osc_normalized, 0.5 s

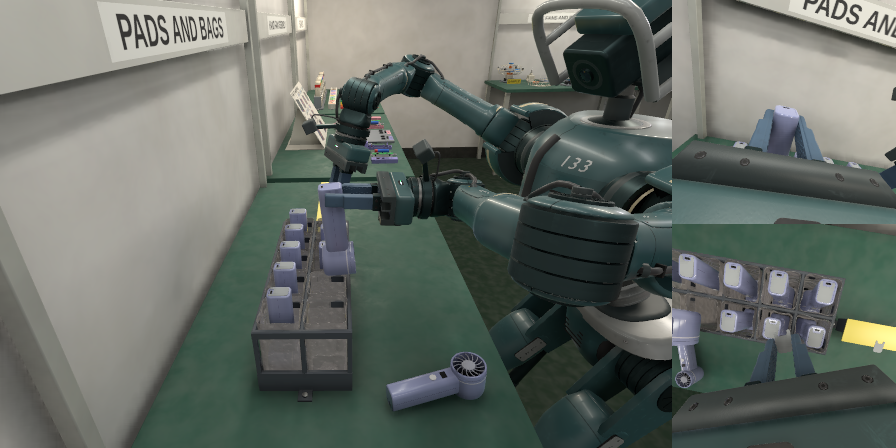R 493 -128 1024, 26 8 -96, 31 -95 0, 22. L 508 50 1104, 100 -8 4, -8 -100 0, 29. Base. Camera 541 641 1351, -6 -89 -45, -100 7 -2

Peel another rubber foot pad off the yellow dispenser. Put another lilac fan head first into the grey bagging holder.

[0.005, 0.083, -0.002, -0.006, 0.007, 0.020, 0.72, 0.049, 0.002, -0.003, 0.001, -0.108, -0.001, 0.63, 0.000, 0.000, 0.000]
